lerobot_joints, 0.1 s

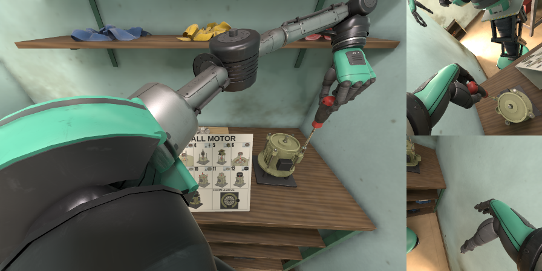R joints 113 105 -58 127 -72 100 -161, 260 -378 480, 0 0 -100, 99 14 0, 96, tips 15 -12 123, 21 106 124, 4 106 125, -13 107 122, -28 104 102. L joints 106 24 -93 38 129 -110 -103, 543 192 389, 9 4 -100, 59 81 9, 14, tips 14 -26 124, 15 -66 125, 7 -45 63, -10 -43 56, -22 -42 51. Torso joints 415. Base. Head 57 39. Camera 51 70 585, 42 65 -63, 84 -55 -1
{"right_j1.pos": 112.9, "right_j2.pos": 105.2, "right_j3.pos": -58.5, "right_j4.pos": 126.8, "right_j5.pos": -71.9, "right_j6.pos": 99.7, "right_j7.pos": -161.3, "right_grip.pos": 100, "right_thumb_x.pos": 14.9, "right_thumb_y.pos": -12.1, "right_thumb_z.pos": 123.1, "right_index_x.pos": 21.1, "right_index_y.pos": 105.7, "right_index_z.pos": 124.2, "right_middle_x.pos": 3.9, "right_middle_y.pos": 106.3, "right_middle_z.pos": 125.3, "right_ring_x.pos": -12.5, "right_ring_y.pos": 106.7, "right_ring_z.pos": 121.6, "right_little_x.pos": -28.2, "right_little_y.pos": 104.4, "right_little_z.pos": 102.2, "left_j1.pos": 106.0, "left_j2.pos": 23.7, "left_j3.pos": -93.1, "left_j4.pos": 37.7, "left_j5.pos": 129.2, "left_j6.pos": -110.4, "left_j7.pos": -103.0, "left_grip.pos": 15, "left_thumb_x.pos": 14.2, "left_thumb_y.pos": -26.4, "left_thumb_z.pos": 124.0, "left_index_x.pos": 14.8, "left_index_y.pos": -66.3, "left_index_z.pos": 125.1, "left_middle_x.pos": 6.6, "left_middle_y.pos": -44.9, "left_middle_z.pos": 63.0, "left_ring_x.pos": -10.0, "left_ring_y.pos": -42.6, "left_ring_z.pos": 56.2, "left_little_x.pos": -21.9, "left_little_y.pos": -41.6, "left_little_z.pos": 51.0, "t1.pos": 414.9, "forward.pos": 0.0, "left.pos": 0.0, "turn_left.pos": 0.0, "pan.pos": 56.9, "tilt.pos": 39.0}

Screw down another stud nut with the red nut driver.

{"right_j1.pos": 112.9, "right_j2.pos": 105.2, "right_j3.pos": -58.5, "right_j4.pos": 126.9, "right_j5.pos": -71.8, "right_j6.pos": 99.7, "right_j7.pos": -161.2, "right_grip.pos": 100, "right_thumb_x.pos": 14.9, "right_thumb_y.pos": -12.0, "right_thumb_z.pos": 123.1, "right_index_x.pos": 21.1, "right_index_y.pos": 105.6, "right_index_z.pos": 124.3, "right_middle_x.pos": 3.9, "right_middle_y.pos": 106.3, "right_middle_z.pos": 125.3, "right_ring_x.pos": -12.6, "right_ring_y.pos": 106.7, "right_ring_z.pos": 121.6, "right_little_x.pos": -28.2, "right_little_y.pos": 104.3, "right_little_z.pos": 102.2, "left_j1.pos": 106.6, "left_j2.pos": 29.6, "left_j3.pos": -92.2, "left_j4.pos": 45.9, "left_j5.pos": 130.7, "left_j6.pos": -103.2, "left_j7.pos": -90.5, "left_grip.pos": 0, "left_thumb_x.pos": 19.3, "left_thumb_y.pos": -63.4, "left_thumb_z.pos": 108.0, "left_index_x.pos": 22.1, "left_index_y.pos": -28.8, "left_index_z.pos": 106.9, "left_middle_x.pos": 6.5, "left_middle_y.pos": -45.2, "left_middle_z.pos": 63.4, "left_ring_x.pos": -10.1, "left_ring_y.pos": -42.7, "left_ring_z.pos": 56.0, "left_little_x.pos": -21.5, "left_little_y.pos": -41.7, "left_little_z.pos": 50.9, "t1.pos": 415.0, "forward.pos": 0.0, "left.pos": 0.0, "turn_left.pos": 0.0, "pan.pos": 56.8, "tilt.pos": 39.0}
